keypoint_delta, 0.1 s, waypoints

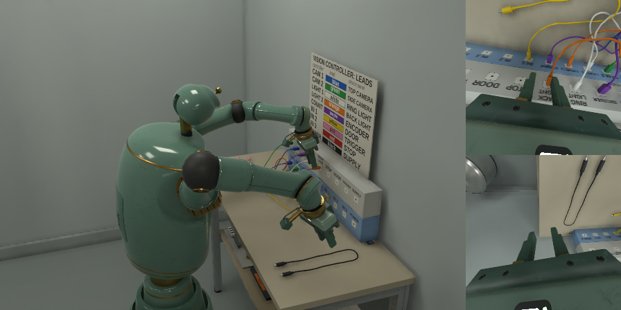R 242 749 1099, 37 91 22, -51 0 86, 31. L 291 782 1676, 28 96 6, -21 0 98, 30. Base. Camera 1766, -1 40 91, 100 3 0

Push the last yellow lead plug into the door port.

R500500499500500501499500501 L461504439540492457496492467 B500500500
